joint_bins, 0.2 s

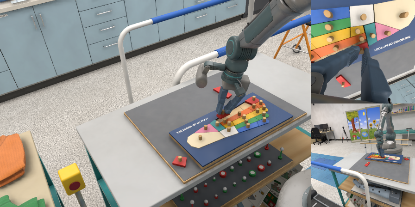R joints 6 15 123 19 37 15, 485 2 866, 13 18 -97, 56 80 22, 11. Torso joints 54. Base. Camera -133 571 1508, 73 -36 -58, -51 -85 -11

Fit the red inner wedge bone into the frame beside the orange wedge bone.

127 131 129 127 125 129 27 128 128 128 128
